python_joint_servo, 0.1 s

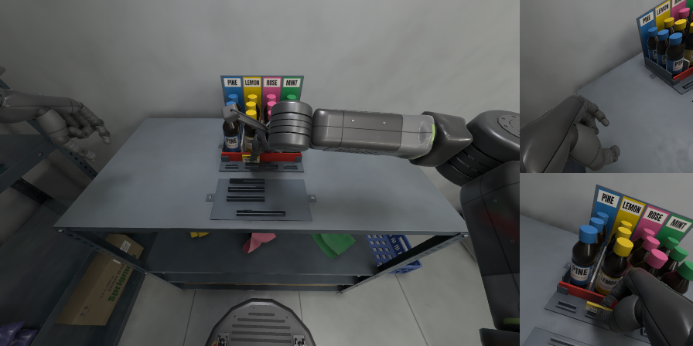R joints 104 24 -88 111 55 -76 102, 513 33 956, 8 34 -94, 99 -8 6, 0, tips 16 37 125, 17 51 125, 6 45 63, -10 43 56, -22 42 50. L joints 126 85 -87 117 93 -81 38, 424 360 1055, 1 -18 -98, -100 -2 0, 22, tips 15 -21 124, 15 -73 126, 6 -43 74, -10 -40 66, -22 -39 59. Torso joints 207. Base. Head 2 40. Camera 141 4 1290, 67 2 -74, 3 -100 0
right.servo_j([1.813, 0.427, -1.544, 1.933, 0.956, -1.329, 1.786])
right.gripper.move(0.000)
right.move_thumb(0.016, 0.037, 0.125)
right.move_index(0.017, 0.051, 0.125)
right.move_middle(0.006, 0.045, 0.063)
right.move_ring(-0.010, 0.043, 0.056)
right.move_little(-0.022, 0.042, 0.050)
left.servo_j([2.202, 1.484, -1.521, 2.038, 1.620, -1.412, 0.662])
left.gripper.move(0.022)
left.move_thumb(0.015, -0.021, 0.124)
left.move_index(0.015, -0.073, 0.126)
left.move_middle(0.006, -0.043, 0.074)
left.move_ring(-0.010, -0.040, 0.066)
left.move_little(-0.022, -0.039, 0.059)
torso.move(0.207)
base.move(0.000, 0.000, 0.000)
head.move(0.027, 0.703)

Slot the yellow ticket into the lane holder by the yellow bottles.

right.servo_j([1.809, 0.424, -1.545, 1.931, 0.955, -1.336, 1.800])
right.move_thumb(0.020, 0.052, 0.120)
right.move_index(0.018, 0.046, 0.123)
right.move_middle(0.006, 0.044, 0.063)
left.move_middle(0.006, -0.044, 0.074)
left.move_ring(-0.010, -0.040, 0.065)
left.move_little(-0.021, -0.039, 0.059)
